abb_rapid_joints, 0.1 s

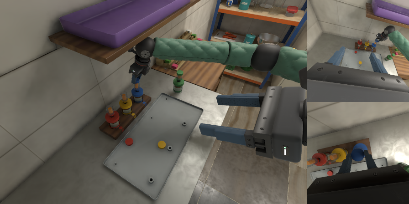R joints 73 34 -69 71 62 -78 33, 1038 -280 192, 33 0 -94, 1 -100 0, 38. L joints 126 29 -109 141 51 -87 115, 605 7 487, 88 -3 -47, -3 -100 1, 75. Torso joints 761. Base. Camera 599 232 725, 37 -57 -73, -84 -54 -1
T_ROB_R: MoveAbsJ [72.7,34.4,-69.2,70.6,62.1,-78.2,33.2], vmax, fine, tool0;
T_ROB_R: g_MoveTo 37.6;
T_ROB_L: MoveAbsJ [126.5,29.5,-108.6,141.0,50.8,-87.5,115.2], vmax, fine, tool0;
T_ROB_L: g_MoveTo 75.3;
Set_torso [761.2];
Set_base [0.0,0.0,0.0];

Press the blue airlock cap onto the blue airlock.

T_ROB_R: MoveAbsJ [72.4,34.4,-69.3,70.0,61.9,-77.6,32.7], vmax, fine, tool0;
T_ROB_R: g_MoveTo 27.7;
T_ROB_L: MoveAbsJ [126.4,29.5,-108.7,141.1,50.7,-87.5,115.3], vmax, fine, tool0;
Set_torso [762.4];
Set_base [0.0,-0.1,0.0];
